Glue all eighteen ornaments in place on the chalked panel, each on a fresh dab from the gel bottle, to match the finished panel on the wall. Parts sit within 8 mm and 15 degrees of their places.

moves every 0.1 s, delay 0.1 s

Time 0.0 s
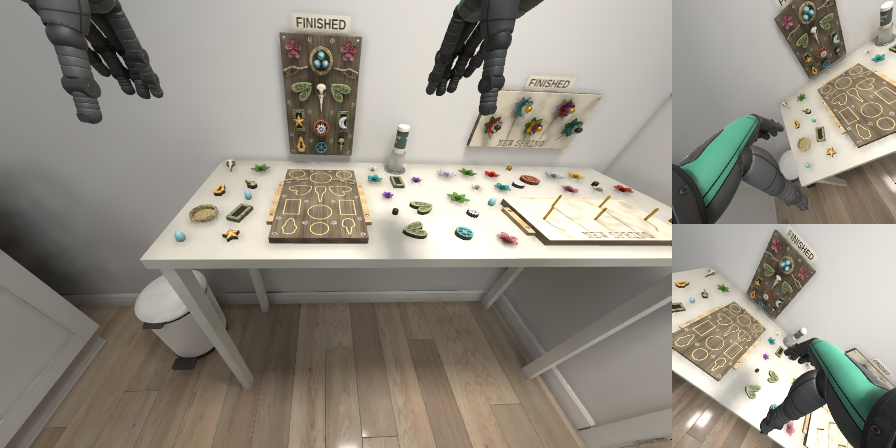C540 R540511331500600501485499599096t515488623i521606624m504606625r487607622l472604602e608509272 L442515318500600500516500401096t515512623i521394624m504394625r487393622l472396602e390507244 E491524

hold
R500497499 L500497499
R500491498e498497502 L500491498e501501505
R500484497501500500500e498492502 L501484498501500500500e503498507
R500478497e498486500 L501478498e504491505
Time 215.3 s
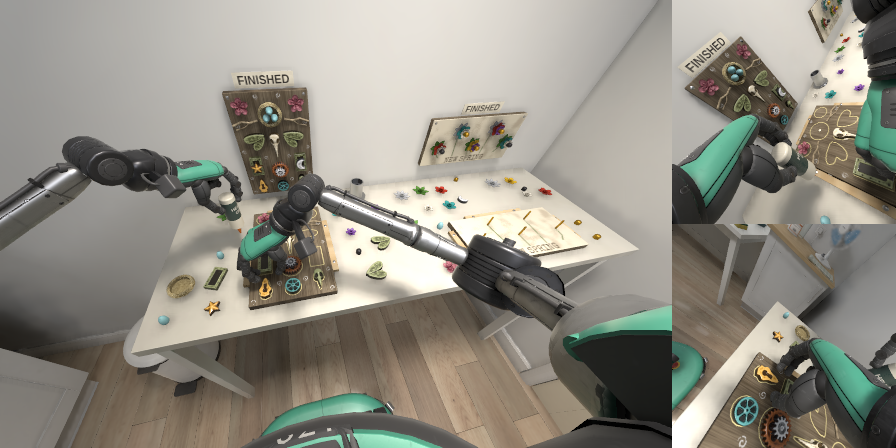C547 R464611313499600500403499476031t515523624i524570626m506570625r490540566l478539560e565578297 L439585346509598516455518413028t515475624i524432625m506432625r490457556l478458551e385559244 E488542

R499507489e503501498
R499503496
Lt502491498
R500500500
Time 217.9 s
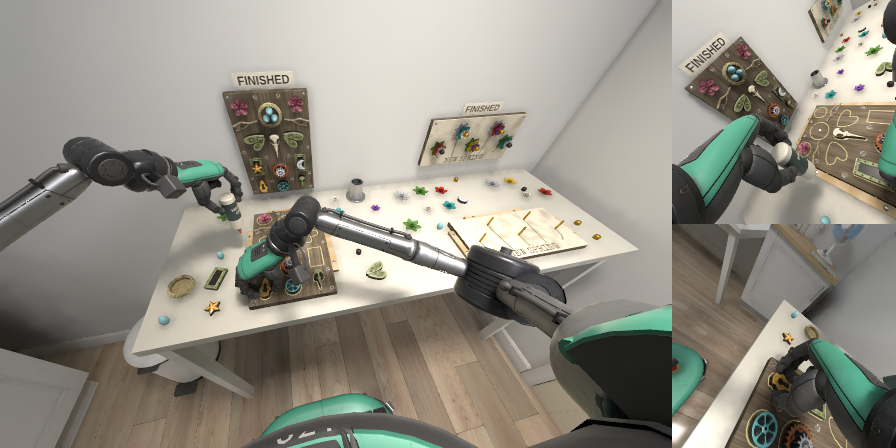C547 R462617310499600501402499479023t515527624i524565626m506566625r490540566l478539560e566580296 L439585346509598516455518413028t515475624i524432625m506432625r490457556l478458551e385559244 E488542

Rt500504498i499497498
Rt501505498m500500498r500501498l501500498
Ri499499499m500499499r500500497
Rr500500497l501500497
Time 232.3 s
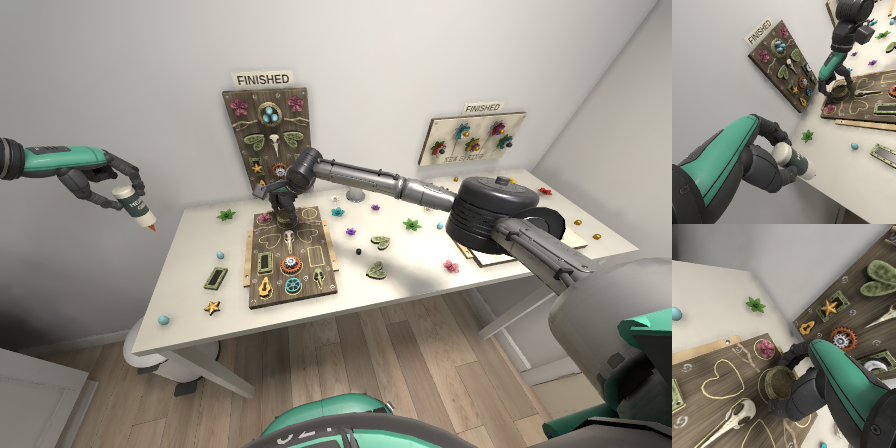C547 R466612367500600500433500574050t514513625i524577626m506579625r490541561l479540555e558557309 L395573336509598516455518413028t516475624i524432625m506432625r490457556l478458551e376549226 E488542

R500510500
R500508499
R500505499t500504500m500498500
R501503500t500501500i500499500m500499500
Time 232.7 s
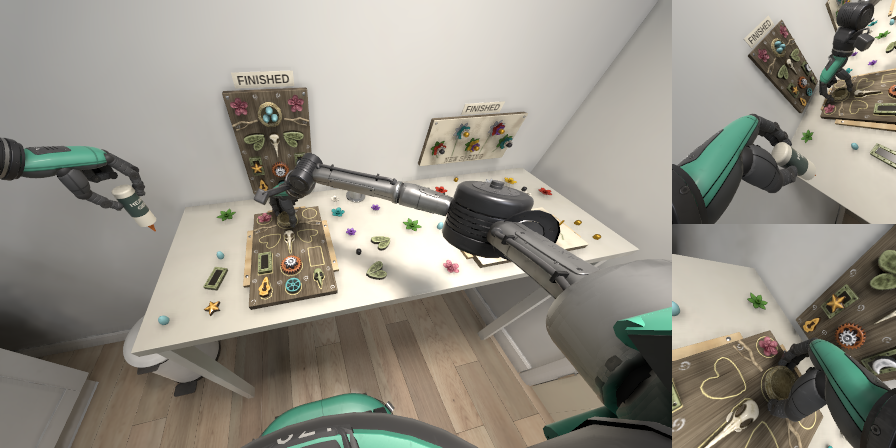C547 R465616367500600499432500574050t514513625i524577626m506579625r490541561l479540555e557558309 L395573336509598516455518413028t516475624i524432625m506432625r490457556l478458551e376549226 E488542

Rt500499500i500501500m500501500
Rt500499500i500502500m500502500
R500500500t500498500i500503500m500503500
Rt500497500i500503500m500503500
Rm500503500
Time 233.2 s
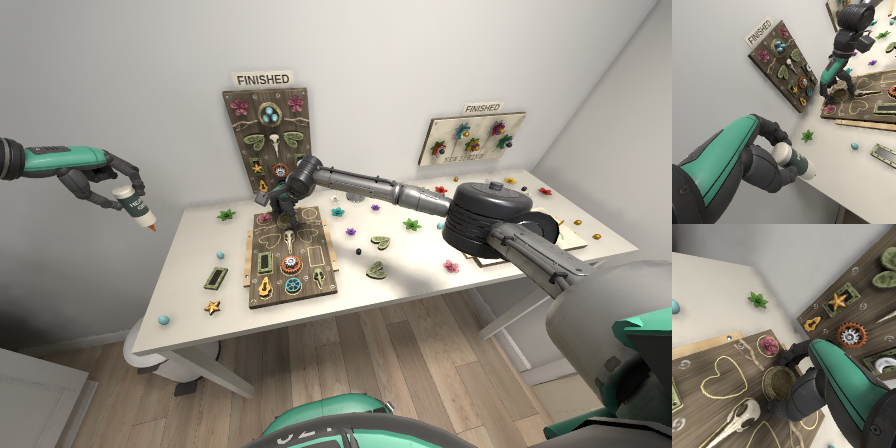C547 R465616367500600500433500574057t514509625i524581626m506582625r490541561l479540555e556559309 L395573336509598516455518413028t516475624i524432625m506432625r490457556l478458551e376549226 E488542

Rt500499500m500503500
Rt500501500
Rt500501500
Lt499491498
Rm500501501
hold
R501499500 L502500500
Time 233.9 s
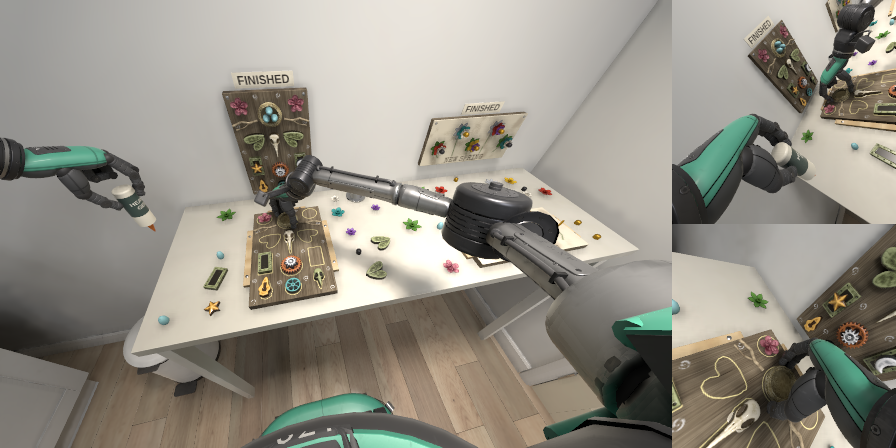C547 R465616367500600500433500574057t514510625i524581626m506584625r490541561l479540555e556559309 L395573336509598516455518413028t515475624i524432625m506432625r490457556l478458551e376549227 E488542

R501493500 L508500501
R505487499t501501500m500498500r500499505l500499505 L517500503
R519485495500504500500i500499500m500498500 L531499506
R536488490500508500500t501503499i500498499m500497499r500500502l500500502e538494497 L544499507
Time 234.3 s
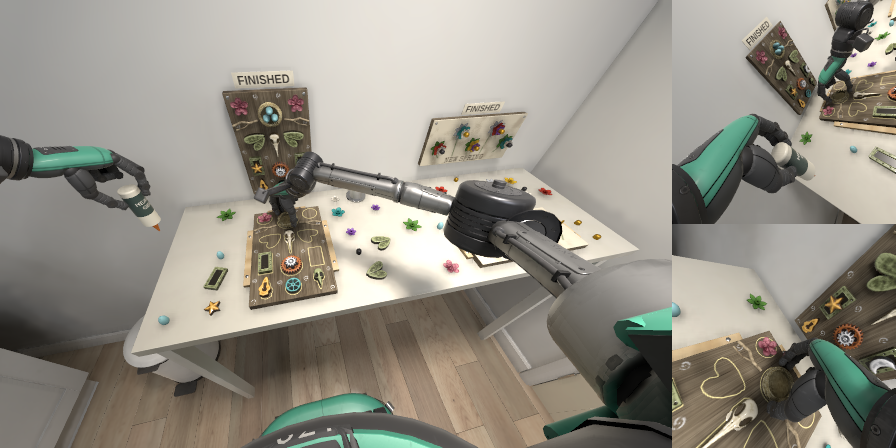C547 R466614367500600500433500574057t514510625i524581626m506584626r490541562l479540556e558558309 L399574336509598516455518413028t514475624i524432625m506432625r490457556l478458551e377549227 E488542

R547494487500511500500i499500500r500500501l500500501e546495493 L553498508
R552498487500512500500t500503500i500499500m500497500l501500500e547497489 L555498509t501491498
R552501486499512500500t500500501i500501500m501500500l501500501 L555503509
R551500486499513500500t500499500 L554506510
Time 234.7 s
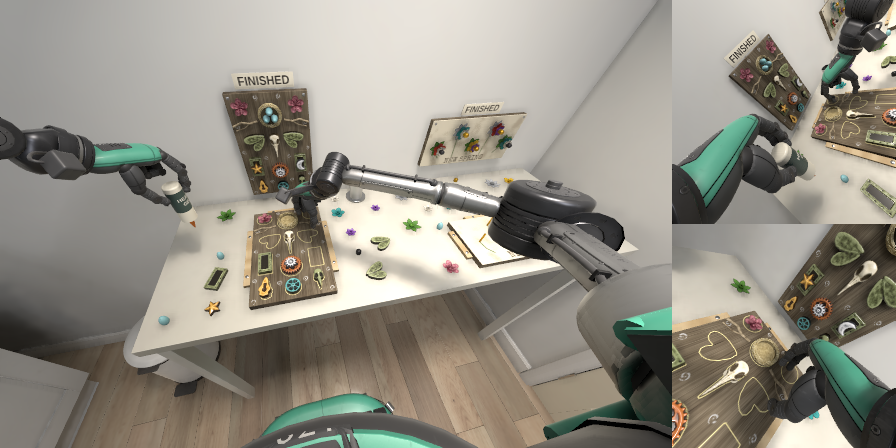C547 R485611362500600501444499583052t515513624i523580625m506581625r490540565l479539559e576556307 L420574341508598516455518413028t514475624i524432625m506432625r490457556l478458551e379553235 E488542

R552500485499513500500t500499500i500501500m500501500 L552512509e513510525
R552500486499512499500 L550519508
R553501486499512499500 L545527507
R552502486499513500500 L540531506
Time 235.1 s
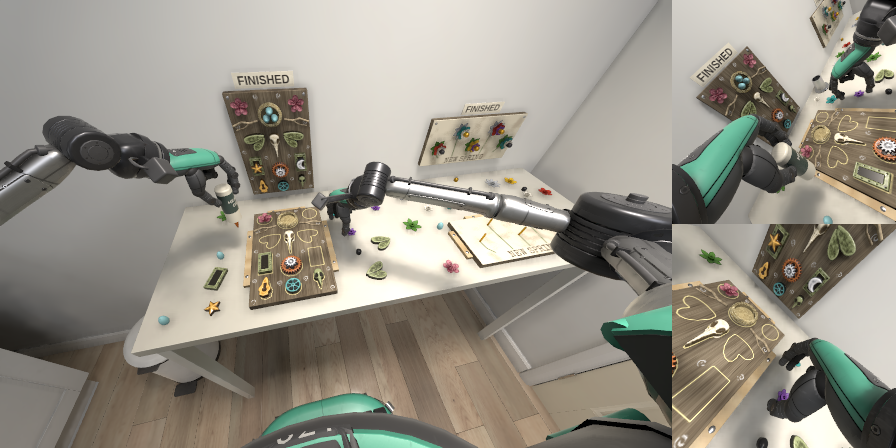C547 R507610356499600500461499592053t515512624i524581625m506581625r490540566l479539560e595555298 L442579345508598516455518412028t515475624i524432625m506432625r490457556l478458551e385558246 E488542

R549506486499512500500 L529528505
R543509488500511499500e525490477 L519522503
R530510492500508499500 L509517501
R518509495499505500500 L503511500
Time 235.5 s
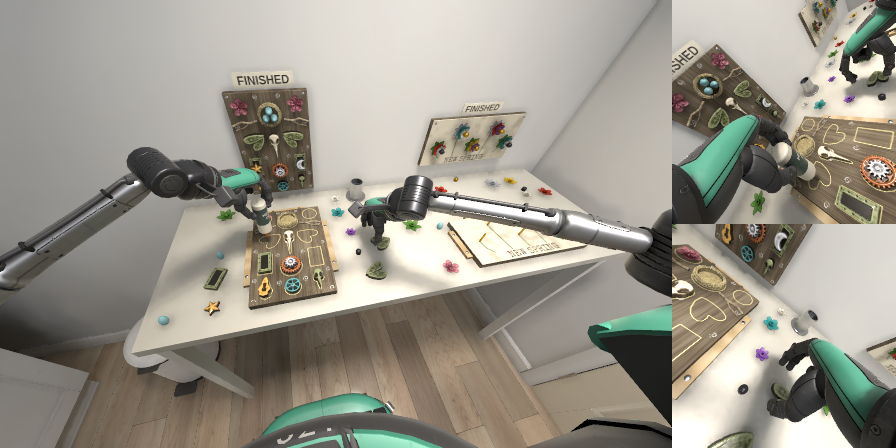C547 R528613351499600501478499598053t515512625i524581625m506581625r490540566l479539560e609551286 L456591348508598516455518413028t515475624i524432625m506432625r490457556l478458551e391564252 E488542

R508506497 L500505500
R502502500500501499500 L500500500
L501493500
R499500500500500500500 L505487501t502491498
